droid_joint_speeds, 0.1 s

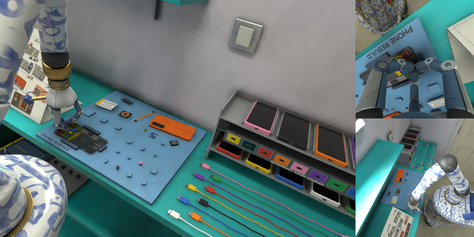R joints -2 32 31 122 -29 34 25, 396 182 831, 0 0 -100, 87 49 -1, 6, tips 0 -9 132, 11 5 132, -10 4 132. Torso joints 504. Base. Camera -34 -390 1375, 76 30 -57, 47 -87 17

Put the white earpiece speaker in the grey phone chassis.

[-0.24, -0.08, -0.28, 0.05, 0.29, -0.15, 0.87, 0.98, 0.000, 0.000, 0.000, 0.000, 0.000, 0.000, 0.000, 0.000, 0.000, 0.000, 0.000, 0.000, 0.00]
